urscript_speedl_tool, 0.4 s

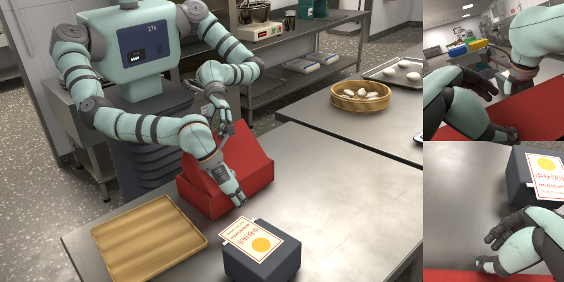R 19 536 666, 34 84 42, 26 35 -90, 19, tips 13 24 105, 18 56 106, 3 55 106. L -35 423 793, -27 80 -54, -60 30 74, 50, tips 13 -8 104, 18 -70 105, 4 -70 105. Base. Camera 591, -5 49 87, 99 10 0

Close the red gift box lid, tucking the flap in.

speedl(in_tool([0.000, 0.000, 0.000, 0.00, 0.00, 0.00]), a=5) # right
rq_move(190) # right
set_thumb([-0.004, -0.002, -0.001]) # right
set_index([0.000, 0.000, 0.000]) # right
set_middle([0.000, 0.000, 0.000]) # right
speedl(in_tool([-0.043, 0.014, 0.064, 0.07, -0.03, 0.03]), a=5) # left
rq_move(100) # left
set_thumb([0.000, 0.000, 0.000]) # left
set_index([0.000, 0.000, 0.000]) # left
set_middle([0.000, 0.000, 0.000]) # left
set_base([0.000, 0.000, 0.000])
